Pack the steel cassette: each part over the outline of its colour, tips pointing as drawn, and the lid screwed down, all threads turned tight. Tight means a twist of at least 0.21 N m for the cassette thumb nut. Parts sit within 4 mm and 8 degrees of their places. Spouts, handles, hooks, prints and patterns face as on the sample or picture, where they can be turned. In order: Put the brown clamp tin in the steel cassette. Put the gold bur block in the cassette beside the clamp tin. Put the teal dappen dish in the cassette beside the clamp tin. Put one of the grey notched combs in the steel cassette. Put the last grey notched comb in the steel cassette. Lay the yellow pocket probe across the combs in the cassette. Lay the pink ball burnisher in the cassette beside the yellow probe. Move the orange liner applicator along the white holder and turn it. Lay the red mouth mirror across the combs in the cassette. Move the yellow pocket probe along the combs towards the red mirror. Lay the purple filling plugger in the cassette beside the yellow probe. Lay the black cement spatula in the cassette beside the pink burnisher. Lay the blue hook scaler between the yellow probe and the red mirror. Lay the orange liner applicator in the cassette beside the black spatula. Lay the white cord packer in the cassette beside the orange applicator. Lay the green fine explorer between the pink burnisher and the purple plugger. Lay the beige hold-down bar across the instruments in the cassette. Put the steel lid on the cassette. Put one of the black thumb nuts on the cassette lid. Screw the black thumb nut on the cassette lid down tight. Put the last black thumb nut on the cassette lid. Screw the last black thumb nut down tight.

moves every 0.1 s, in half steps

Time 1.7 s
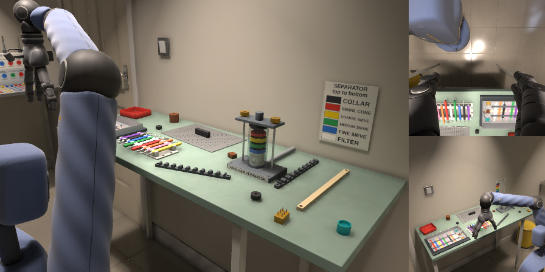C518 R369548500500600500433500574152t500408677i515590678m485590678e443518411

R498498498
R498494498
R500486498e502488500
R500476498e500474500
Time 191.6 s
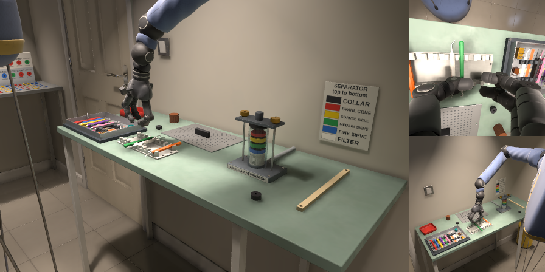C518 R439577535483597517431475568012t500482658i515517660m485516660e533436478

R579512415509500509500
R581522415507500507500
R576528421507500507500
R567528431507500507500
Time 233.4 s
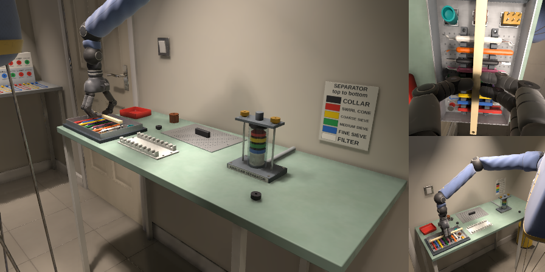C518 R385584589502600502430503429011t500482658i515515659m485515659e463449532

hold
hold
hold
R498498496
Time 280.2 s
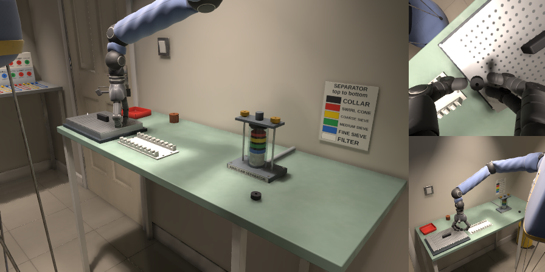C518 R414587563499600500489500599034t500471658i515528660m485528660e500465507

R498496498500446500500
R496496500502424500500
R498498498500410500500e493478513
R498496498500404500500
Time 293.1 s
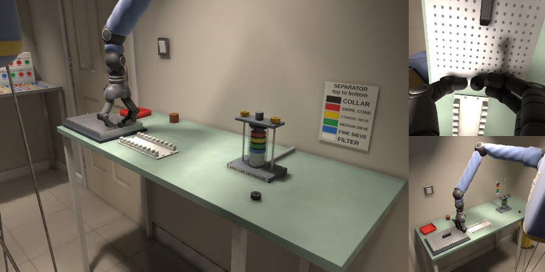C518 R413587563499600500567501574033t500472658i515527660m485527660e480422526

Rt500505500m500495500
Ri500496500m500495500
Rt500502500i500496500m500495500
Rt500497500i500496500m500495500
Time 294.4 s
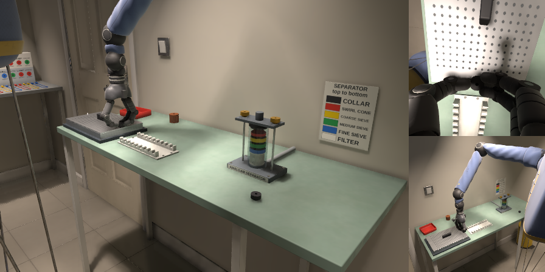C518 R413587563499600500567501574015t500478657i515516659m485515660e480422526

R498496498500520500500t500508496i500493497m500491496
R498496498500546498500t500508497
R498496498500574498500e546566475
R498496498500594498500t500509496i500493497m500491496
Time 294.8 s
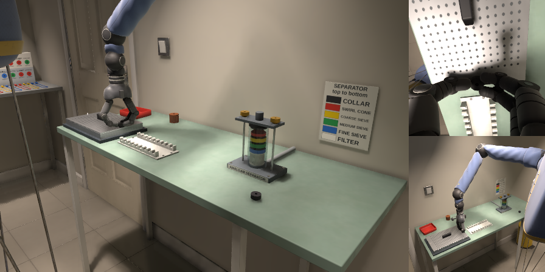C518 R413587563500600499587500550015t500478658i515515659m485515660e485428524

R500498498500600500500t500510495i500492496m500489495
R498498498500600498500t500512494i500490496m500488495
R498496498500600498500e517538486
R498496498500600498500i500491496m500489494
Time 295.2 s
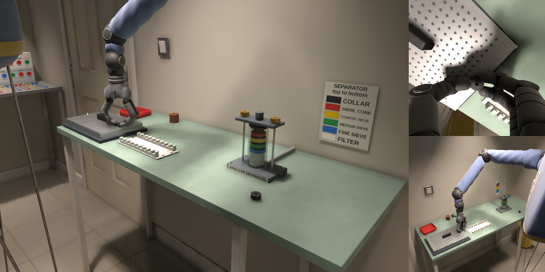C518 R413587563500600499597500478014t500478658i515514660m485514660e491438520

R498498498500600500500m500489494
R498498498500600500500e518534484
R498496498500600498500
R498498498500600498500
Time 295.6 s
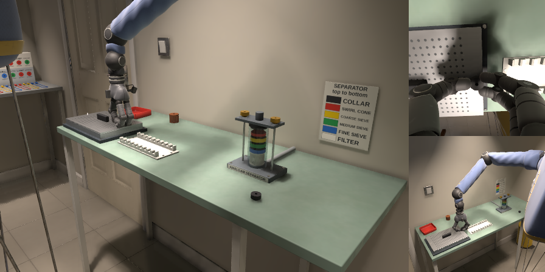C518 R413587563500600500556500417014t500478658i515514660m485514660e494445517

R498498498500598498500
R498496498500598500500
R498498498500598500500e509530487
R498498498500594498500
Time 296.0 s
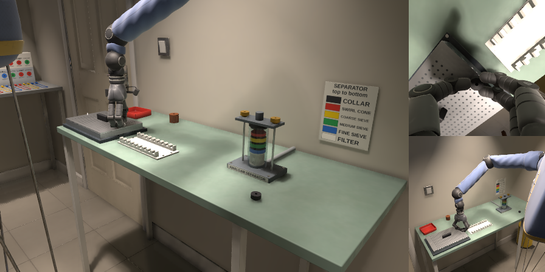C518 R413587563499600500486500401014t500478658i515514660m485514660e497452513

R498496498500590498500e502512496
R498496498500592500500
R498498498500596500500e505520491
R498496498500598500500
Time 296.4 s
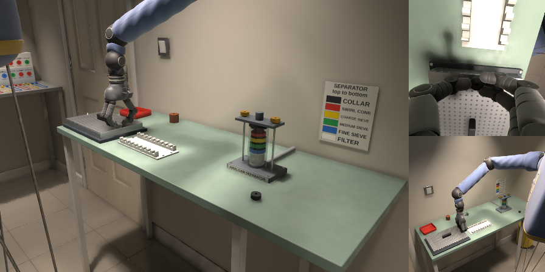C518 R413587563499600500426500433014t500478658i515514660m485514660e498456512

R498496498500600498500
R498498498498600498500
R498496498500598500500e505528487
R498496498500586500500
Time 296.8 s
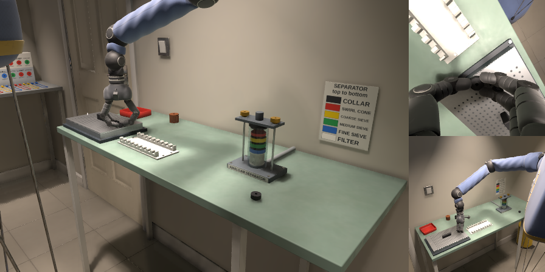C518 R413587563500600500400500500014t500478658i515514660m485514660e499462509

R498496498500570500500
R498496498500544500500
R498496498500518498500
hold
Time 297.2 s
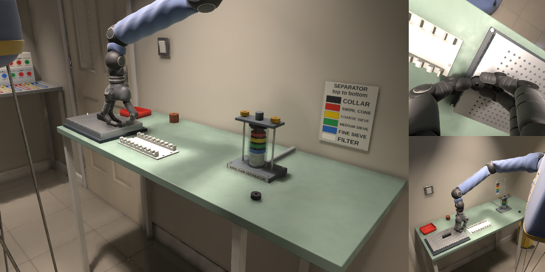C518 R413587563499600500406499533014t500478658i515514660m485514660e499465508

R498496498500500500500
Rt500511495i500492496
Rt500505498i500496499m500495498
Rt500499500i500501500m500500501
Rt500498500i500502500m500501500
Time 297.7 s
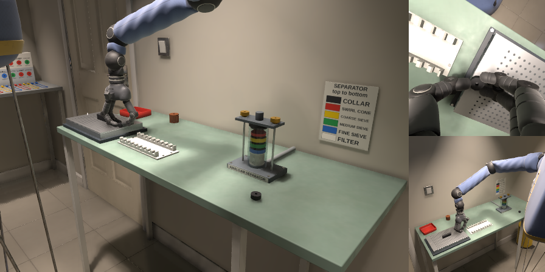C518 R413587563499600500406500534016t500477659i515515661m485515661e499465508

Rt500497499i500503499m500503499
Rt500496500i500504499m500504499
Rt500492500i500511500m500512499
Rt500496501i500512500
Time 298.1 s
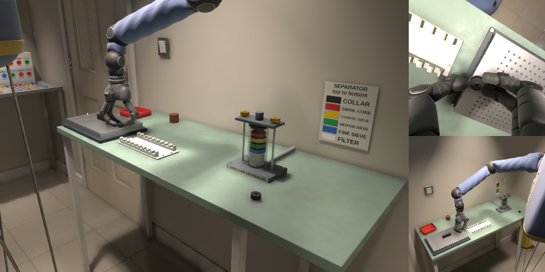C518 R413587563500600500406500534026t500472658i515521660m485521660e499465508

Rt500499500i500508500m500507500
Ri500502500m500502500
R498498498
R498498498500484500500t500501500
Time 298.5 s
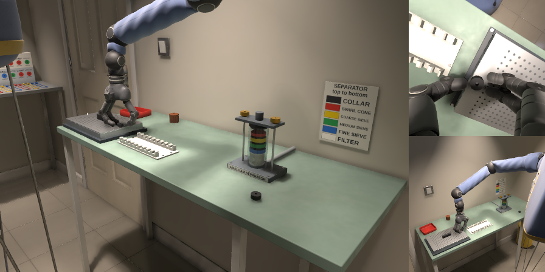C518 R413587563500600500406500534034t500471658i515528660m485527660e499465508

R498498498500462500500
R498496500500436500500e495480511
R498496500502414500500
R498496498502416500500
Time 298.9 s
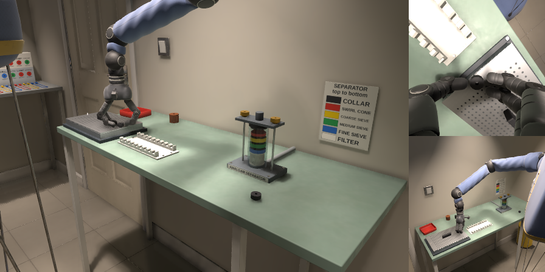C518 R413587563500600500401500490034t500471658i515527660m485527660e499461510

R498498496500432500500
R498496498500458500500e500486504
hold
R498498498500498500500
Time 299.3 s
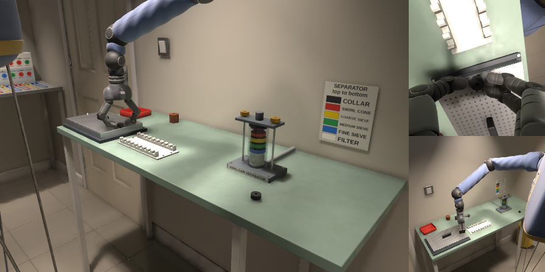C518 R413587563500600500409500457034t500471658i515527660m485527660e498459511

R498498498500500500500
hold
Rt500501500i500498500m500498500
Rt500504500i500495500m500495500
Rt500504500
Rt500504500i500495500m500495500
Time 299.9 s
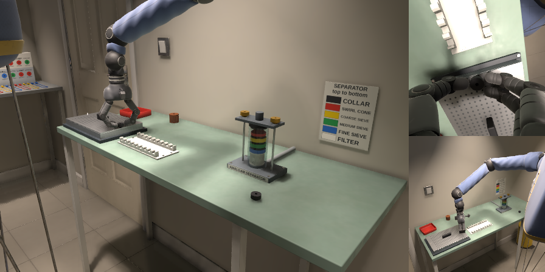C518 R413587563500600500410500457027t500474658i515524660m485524660e498459511

Rt500503500i500495500m500495500
Rt500503500i500495500m500495500
Rt500498500i500495500m500495500
Ri500495500m500495500
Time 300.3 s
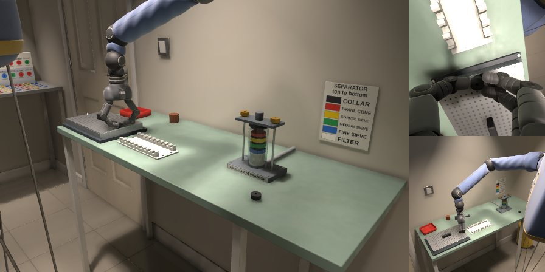C518 R414587563500600500409500457019t500476659i515518660m485518660e498459511

Ri500499500m500495500
Rt500504499i500498499m500498499
Rt500509497i500495497m500496497
Rt500513494i500491495m500493495
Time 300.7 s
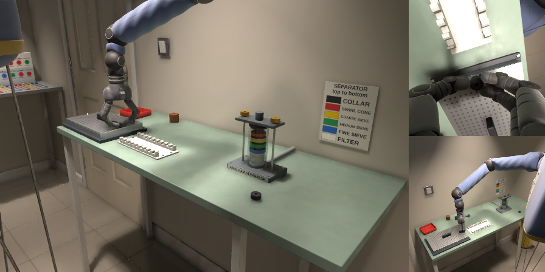C518 R413587563500600500410500457017t500477658i515516660m485516660e498459511

Rt500509496i500493497m500494497
Rt500509496i500492497m500492497
Rt500510495i500491496m500491496
R498496498500510500500t500512494i500490495m500490495
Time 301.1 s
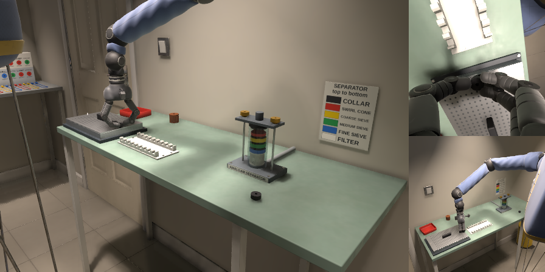C518 R413587563500600500409500458015t500478658i515515659m485515660e498459511

R498496498500524500500i500490495m500489495
R498496498500538500500
R498496498500546498500
R498496498500548498500
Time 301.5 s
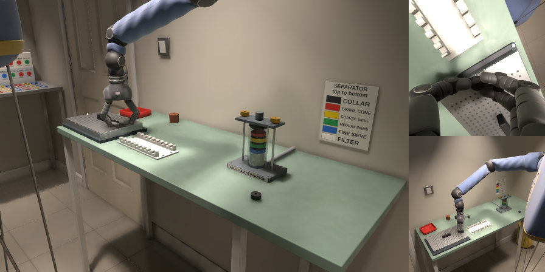C518 R414587563500600500401500485014t500478658i515515659m485515660e499461510

R498496498500548500500e502510496
R498496498500550500500
R498496498500550500500
R498496498500546500500
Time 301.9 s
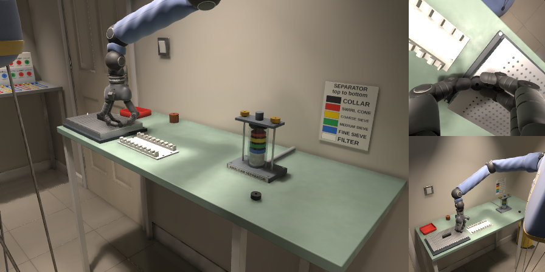C518 R414587563499600500402499520015t500478658i515515659m485515660e499464508

R498496498500540500500
R498496498500526498500
R498496498500512498500
hold
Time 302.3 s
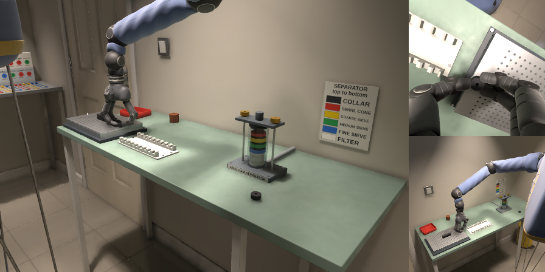C518 R414587563500600500406500534015t500478658i515515659m485516660e499465508

hold
R498496500500538500500e502502498
R498496500500572500500e497488506
R498496498500586500500e498492504
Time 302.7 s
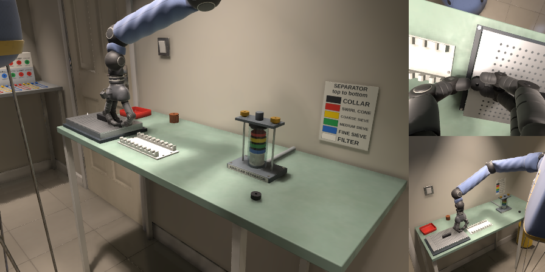C518 R413587563500600500422500562015t500478658i515514660m485517660e499464508

R498496500500582500500
R500496500500554500500t500513493i500493496m500486493
hold
R500496500498506500500
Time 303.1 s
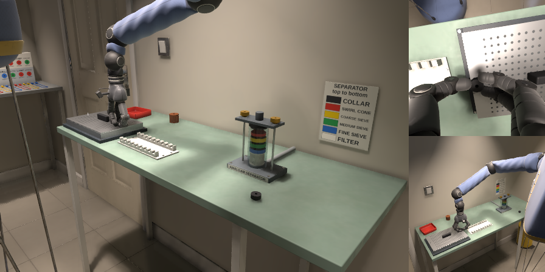C518 R413587563500600500444500583014t500479658i515511659m485518660e499466508

hold
R500496500500502500500
hold
Ri500496498
hold
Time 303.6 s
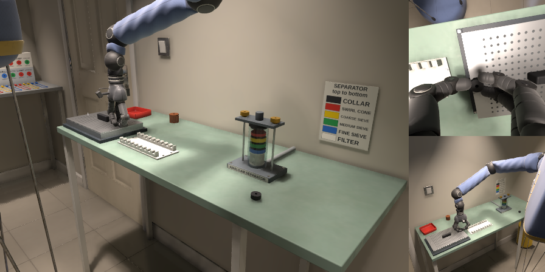C518 R413587563500600500445500583014t500479658i515511659m485518660e499466508

hold
R502496500500512500500
R502496500500524500500
R500496500498532500500e498492504
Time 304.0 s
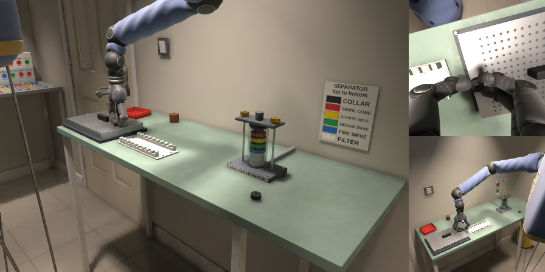C518 R413587563499600500454499589013t500479658i515511659m485518660e500466507

R500496500498534500500e497476510
R500496500500526500500
hold
Re500494502
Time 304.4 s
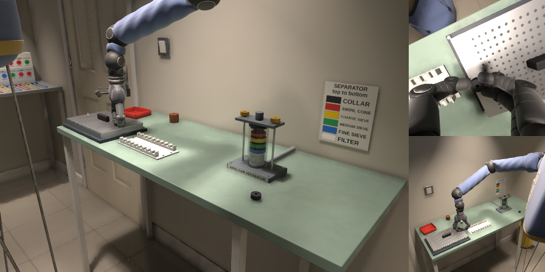C518 R413587563499600500466499594013t500479658i515511659m485518660e499464508

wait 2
Rt500511495i500497498m500486493
Rt500505498i500499499m500493497
Rt500499500i500501500m500500501
Rt500498500i500502500m500501500
Rt500497500i500503500m500502500
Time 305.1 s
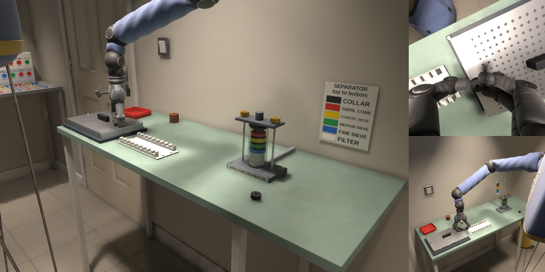C518 R413587563499600500467500594017t500476658i515512660m485520661e499462509

Rt500497500i500504500m500503500
Rt500492499i500512499m500509499
Rt500493500i500514499m500507499
Rt500497500i500515500
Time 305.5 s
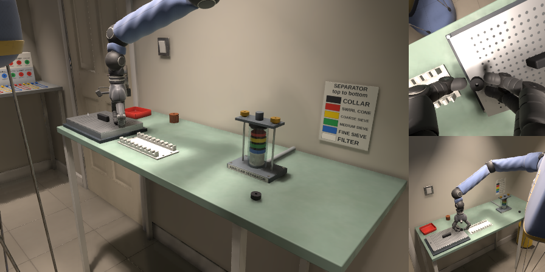C518 R414587563499600500467500594034t500469658i515524659m485527660e499462509

Rt500501501i500507501
Ri500502501
Ri500499501
Rt500501500
R498488498i500499500
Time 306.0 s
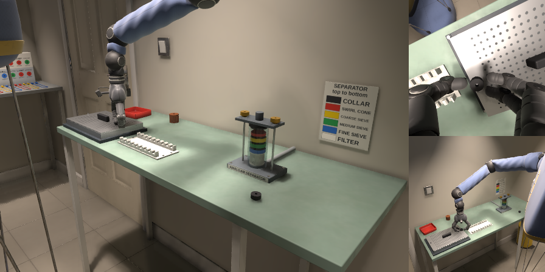C518 R413587563499600500467500594035t500471659i515528660m485528660e499462509

R498476498
R500462498
R500450496t500498500i500502500m500502500e507464505
R516454480t500496500i500504500m500504500e521458494
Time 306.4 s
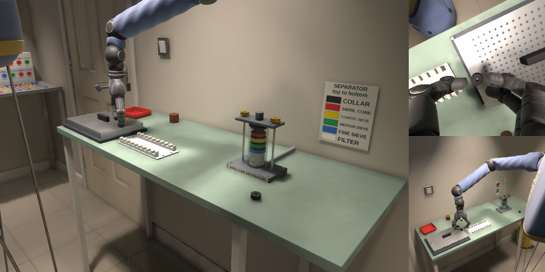C518 R414580563499600500467499594035t500471659i515528660m485528660e501458509

R538470456
R561490431498498500500
R573500416498496500500
R579506411e578494421
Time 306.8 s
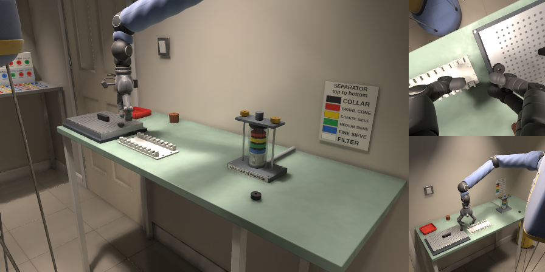C518 R426577550499600500466500594042t500467659i515532660m485531660e514454498

R579506411500498500500e576490418
R577506413500496498500
R577506413
R579506413498498500500
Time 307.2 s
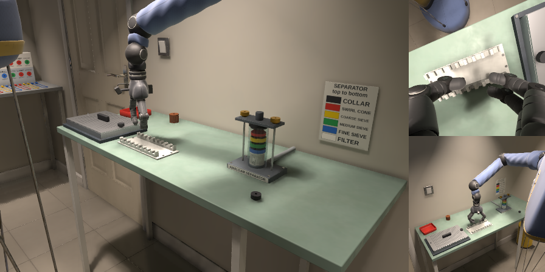C518 R443579531500600501464499593042t500467659i515532660m485531660e529452480

R579506411498498500500
R579506411500498500500e561484393
R577506413500498500500e555482392
R579504413500496500500e550480386
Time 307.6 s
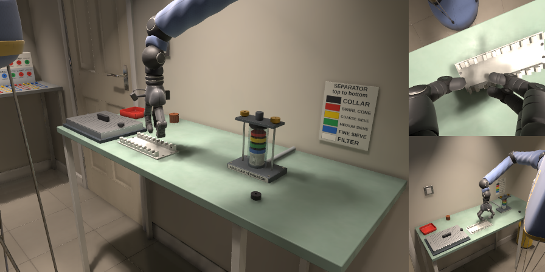C518 R461581512499600500462499593042t500467659i515532660m485531660e542449457

R579504411
R579506411498498500500
R579506411498498500500
R577506413500498500500
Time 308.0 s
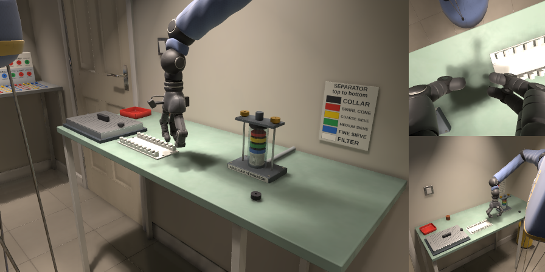C518 R478583494499600500460500592042t500467659i515532660m485531660e551445431

R579506413500498498500
R579506413500496498500
R579504413
R579504411500498500500
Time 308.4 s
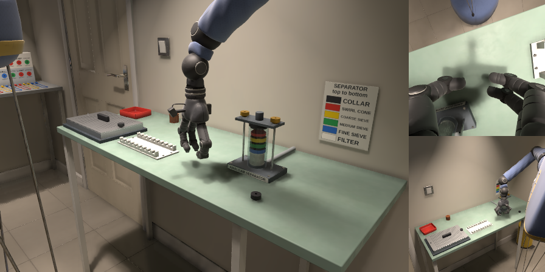C518 R496585475500600500458500591042t500467659i515532660m485531660e555439405

R577504413500498500500
R579506413500498500500
R579506413500498500500
R579506413500496500500e485464399
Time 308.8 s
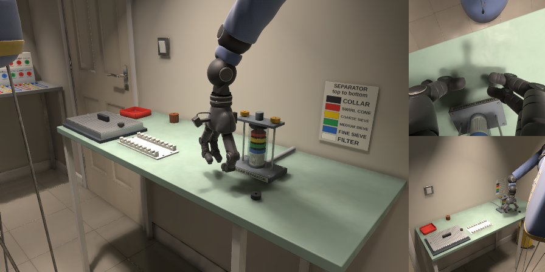C518 R514587456499600500457500590042t500467659i515532660m485532660e554430382

R577504413
R574504418502498498500
R566504425
R550502442500498500500
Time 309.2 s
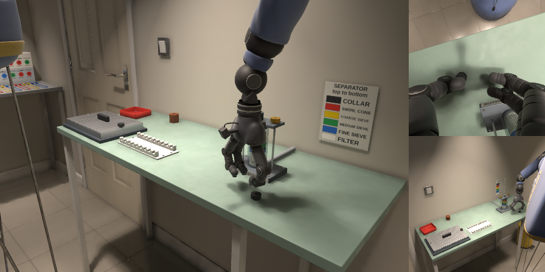C518 R530588439500600500455500589042t500467659i515532660m485532660e550423365

R532500462
R516500480
R503498494500500498500
hold
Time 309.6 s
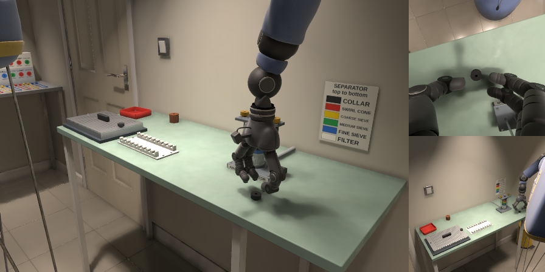C518 R535589434499600500454500589042t500467659i515532660m485532660e549421361

hold
hold
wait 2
R500498502
hold
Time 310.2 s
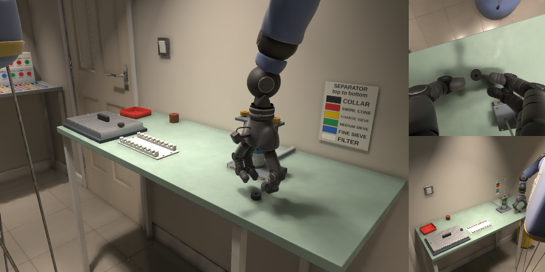C518 R535589434500600500454500589042t500467659i515532660m485532660e549421361

hold
hold
R495508494500490500500e503512506
R493520493500482500500
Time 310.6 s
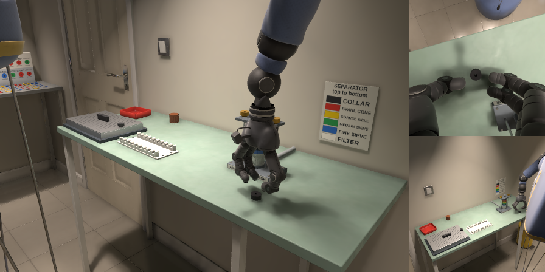C518 R535590434500600500452500587042t500467659i515532660m485532660e549422361

R493526495500482500500
R493528493500486500500
R496524496
R498518498
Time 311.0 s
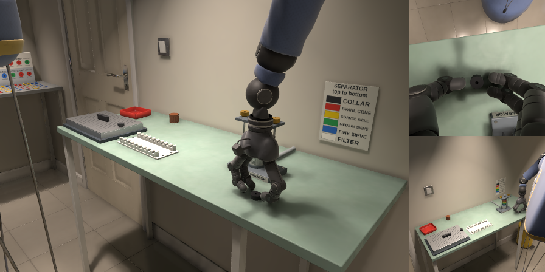C518 R534596433499600500443500582042t500467659i515532660m485532660e550424366

R498510498
hold
hold
Rt500507500i500496500m500496500
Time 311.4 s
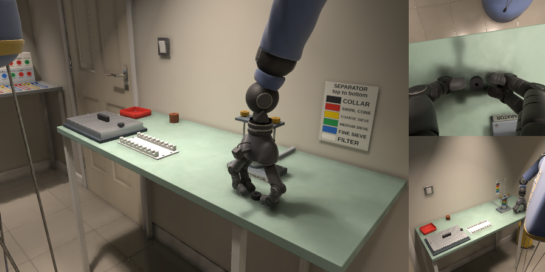C518 R534598433499600500443500582042t500467659i515532660m485532660e551424367

Rt500508500i500495500m500495500
Ri500495500m500495500
Ri500495500m500495500
Ri500495500m500495500
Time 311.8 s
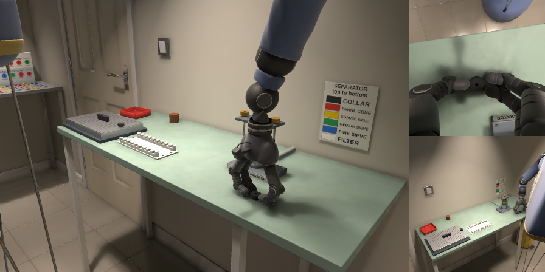C518 R534598433499600500443500582030t500474659i515527660m485527660e551424367

Rt500501500i500495500m500495500
Rt500502500i500495500m500495500
Rt500503500i500495500m500495500
Rt500504500i500495500m500495500
